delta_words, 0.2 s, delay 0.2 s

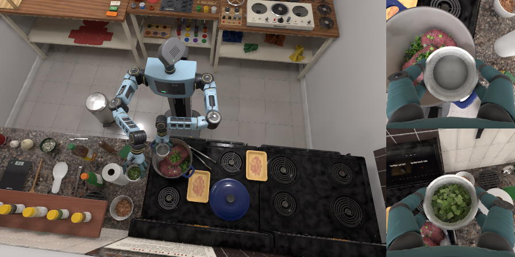R -324 1138 189, -19 71 -68, -96 0 27, 78, tips 19 -47 131, 19 48 131, -19 46 131, -19 -45 131. L -204 1299 365, -6 87 -49, -99 -12 -9, 75, tips 19 46 131, 19 -45 131, -19 -45 131, -19 45 131. Base. Camera 1490, -1 93 37, 100 1 0

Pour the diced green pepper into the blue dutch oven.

R right 62 down 49 away 58 tipnear 1 ccw 10 close 14t500531495i501455491m501455489r501544489 L right 77 up 3 near 13 tipnear 9 cw 6 tipright 7 close 15t500467495i500547488m500548487r500452487 B500500500
